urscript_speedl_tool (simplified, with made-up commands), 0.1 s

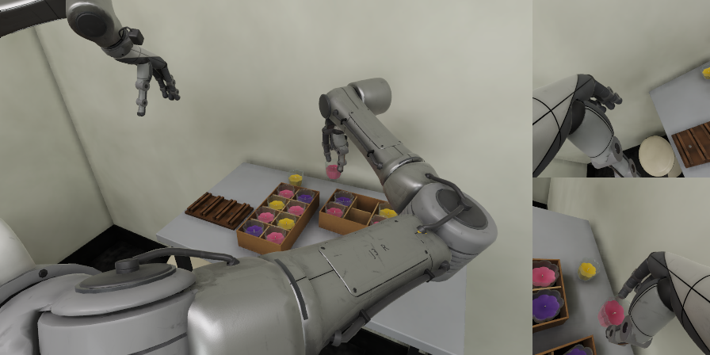R 157 420 757, 0 100 0, -29 0 96, 29, tips 13 17 134, 16 78 135, 7 47 69, -11 46 61. L -275 226 751, 0 100 0, -33 0 -94, 104, tips 9 10 133, 25 -112 135, 6 -113 135, -11 -113 131. Base. Camera 1339, -3 52 85, 100 6 0

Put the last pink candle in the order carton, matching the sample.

right: speedl(in_tool([-0.060, -0.209, 0.002, 0.00, 0.00, 0.00]), a=5)
right: rq_move(220)
right: set_thumb([0.000, 0.000, 0.000])
right: set_index([0.000, 0.000, 0.000])
right: set_middle([0.000, 0.000, 0.000])
right: set_ring([0.000, 0.000, 0.000])
left: speedl(in_tool([0.000, 0.000, 0.000, 0.00, 0.00, 0.00]), a=5)
left: rq_move(0)
left: set_thumb([0.000, 0.000, 0.000])
left: set_index([0.000, 0.000, 0.000])
left: set_middle([0.000, 0.000, 0.000])
left: set_ring([0.000, 0.000, 0.000])
set_base([0.000, 0.000, 0.00])
